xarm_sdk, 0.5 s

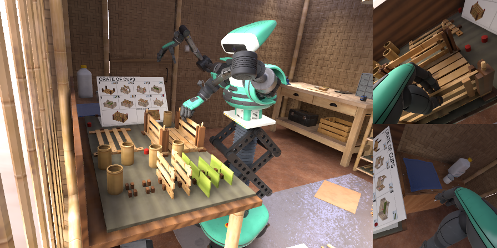R 387 -420 380, 0 1 -100, 82 -57 -1, 96, tips 15 -12 123, 21 106 124, 4 106 125, -13 107 122, -28 104 102. L 373 28 123, 3 -17 -98, -99 -11 -1, 5, tips 16 -38 125, 22 -57 123, 4 -58 126, -10 -40 66, -21 -39 59. Base. Camera 793 1184 512, -32 -89 -32, -95 31 8
right.set_servo_cartesian([387.0, -420.4, 380.3, -179.7, -0.3, 55.5])
right.set_gripper_position(850)
right.move_thumb(15.0, -12.0, 123.1)
right.move_index(21.1, 105.7, 124.2)
right.move_middle(4.0, 106.3, 125.3)
right.move_ring(-12.5, 106.7, 121.6)
right.move_little(-28.1, 104.4, 102.2)
left.set_servo_cartesian([373.5, 28.4, 122.9, -179.6, -10.0, -83.7])
left.set_gripper_position(42)
left.move_thumb(15.6, -37.8, 124.8)
left.move_index(21.6, -57.3, 123.2)
left.move_middle(4.1, -57.7, 126.3)
left.move_ring(-10.1, -39.8, 66.2)
left.move_little(-21.1, -38.8, 59.4)
base.move(0.0, 0.0, 0.0)

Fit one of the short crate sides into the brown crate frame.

right.set_servo_cartesian([387.1, -420.5, 380.3, -179.7, -0.3, 55.5])
left.set_servo_cartesian([372.9, 28.5, 151.8, -179.5, -10.0, -83.7])
left.set_gripper_position(222)
left.move_thumb(15.5, -27.4, 124.8)
left.move_index(22.6, -69.2, 125.2)
left.move_middle(6.1, -66.3, 125.2)
left.move_ring(-10.2, -39.9, 66.5)
left.move_little(-20.7, -38.8, 59.5)
base.move(0.0, 0.1, 0.0)
